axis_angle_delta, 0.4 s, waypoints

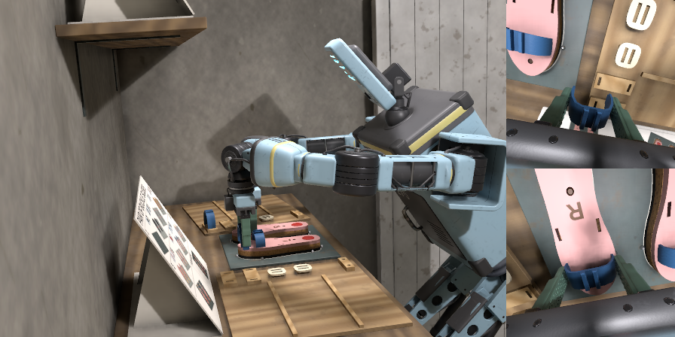R 567 -93 55, 2 0 -100, -1 100 0, 69. L 620 153 99, 1 0 -100, -1 100 0, 57. Base. Camera 793 1574 559, -14 -97 -19, -99 16 -6

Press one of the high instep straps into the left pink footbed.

right position: 0.0 0.0 -0.2; rotation: 0.23 0.97 0.00 0.6; gripper: 6.1
left position: -2.7 -2.8 1.0; rotation: -0.25 0.96 0.09 0.4; gripper: 4.8
base: 0.0 0.0 0.0
